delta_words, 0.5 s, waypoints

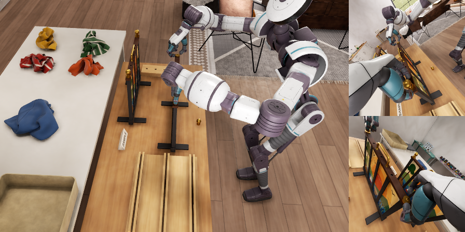R 59 1092 1734, 0 100 0, -83 0 -55, 19, tips 24 30 134, 26 85 136, 9 54 92. L 49 1054 1293, 0 100 0, 0 0 -100, 37, tips 22 -29 153, 33 -86 155, 9 -86 154. Base. Camera 1453, 3 67 74, 100 -4 0

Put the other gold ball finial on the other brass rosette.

R up 38 open 3t500498500i499502499m500500500 L right 0 open 1t500500500m500500500 B500500500
